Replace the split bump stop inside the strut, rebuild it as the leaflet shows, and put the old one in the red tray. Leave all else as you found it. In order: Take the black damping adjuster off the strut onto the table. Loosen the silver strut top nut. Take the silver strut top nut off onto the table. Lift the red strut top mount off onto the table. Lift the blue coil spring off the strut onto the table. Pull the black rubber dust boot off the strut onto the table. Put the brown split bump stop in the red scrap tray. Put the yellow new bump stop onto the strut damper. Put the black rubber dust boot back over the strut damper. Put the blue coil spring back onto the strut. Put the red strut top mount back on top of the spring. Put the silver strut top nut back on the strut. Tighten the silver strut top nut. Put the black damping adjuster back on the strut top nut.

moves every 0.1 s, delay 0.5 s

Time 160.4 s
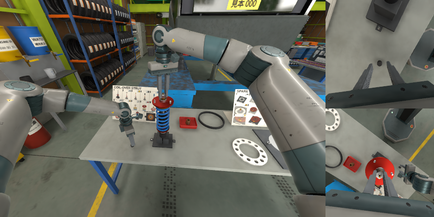C536 R501574377500600500402500479023e573523333 L449655366500600500549500413050e387546324 E500536

R501498498500565500500e496489496
R501498498500564500500
R501498498500564500500
R501498497500564500500
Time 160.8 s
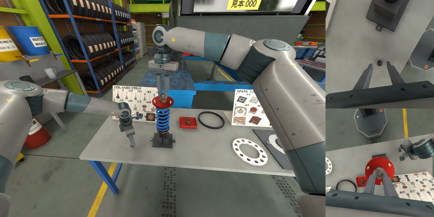C536 R501574377500600500416500555023e573519332 L449656366500600500549500413050e387546324 E500536

R501498497500565500500
R501498497500565500500e495487494
R501498497500565500500
R501498497500564500500
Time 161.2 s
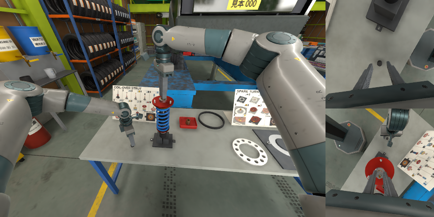C536 R501574377500600500481500598023e573515330 L449655366500600500549500413050e387546324 E500536

R501498497500564500500
R501498497500565500500
R501498497500565500500e492486493
R501498497500564500500
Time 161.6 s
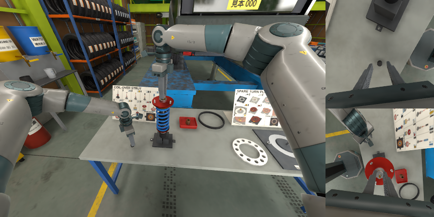C536 R501574377500600500557500582023e572510328 L449655366500600500549500413050e387546324 E500536

R501498497500558500500
R501498497500551501500
R501498497500542501500
R500498497500536500500
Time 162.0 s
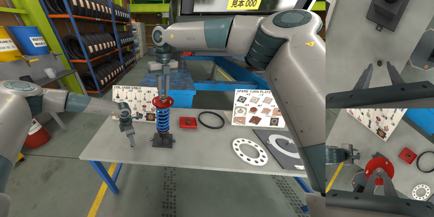C536 R501574377500600500599500517023e570505326 L449655366500600500549500413050e387546324 E500536

R500498497500529500500
R500498497500523500500
R500498497500515500500
hold
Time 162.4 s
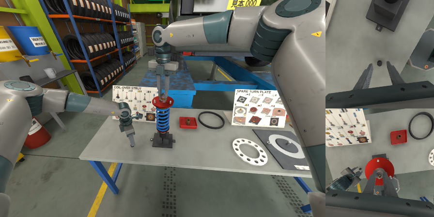C536 R502574377500600500589500454023e568500323 L449655366500600500549500413050e387546324 E500536

hold
hold
R501499498500500500500
hold
